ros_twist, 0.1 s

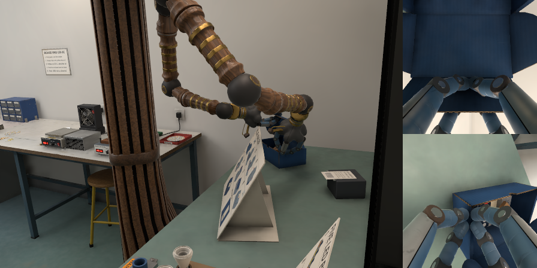R 566 -45 96, -9 51 -86, 59 72 37, 11, tips 0 -16 179, 16 0 179, 0 15 179, -16 0 179. L 575 98 222, 96 17 -22, -28 67 -69, 10, tips 0 10 179, 10 -2 179, -3 -20 179, -20 -3 179. Base. Camera 36 -1544 629, 9 96 -27, 99 -11 -5

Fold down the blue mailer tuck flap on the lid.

right_twist: {linear: {x: 0.000, y: 0.000, z: 0.000}, angular: {x: 0.00, y: 0.00, z: 0.00}}
right_gripper: {position: 0.012}
right_thumb: {thumb_x: 0.000, thumb_y: 0.000, thumb_z: 0.000}
right_index: {index_x: 0.000, index_y: 0.000, index_z: 0.000}
right_middle: {middle_x: 0.000, middle_y: 0.000, middle_z: 0.000}
right_ring: {ring_x: 0.000, ring_y: 0.000, ring_z: 0.000}
left_twist: {linear: {x: 0.015, y: 0.004, z: -0.074}, angular: {x: 0.12, y: -0.68, z: -0.02}}
left_gripper: {position: 0.000}
left_thumb: {thumb_x: 0.000, thumb_y: 0.000, thumb_z: 0.000}
left_index: {index_x: 0.000, index_y: 0.000, index_z: 0.000}
left_middle: {middle_x: 0.000, middle_y: 0.000, middle_z: 0.000}
left_ring: {ring_x: 0.000, ring_y: 0.000, ring_z: 0.000}
cmd_vel: {linear: {x: 0.000, y: 0.000}, angular: {z: 0.00}}
